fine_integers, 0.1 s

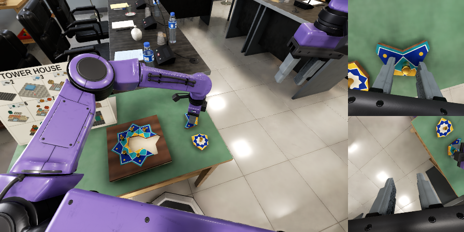R 480 -246 331, 0 0 -100, 0 100 0, 40. L 520 -11 28, 0 0 -100, 100 -10 0, 40. Base. Camera 122 13 573, 58 10 -81, 18 -98 0
47986,-24613,33096,32,-31403,-48,3968,51967,-1073,2789,-23277,-21072,-27,3969,0,0,0

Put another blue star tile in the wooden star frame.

47994,-24609,33090,33,-31402,-46,3968,51957,-979,2788,-23278,-21082,-32,0,20,-3,-5
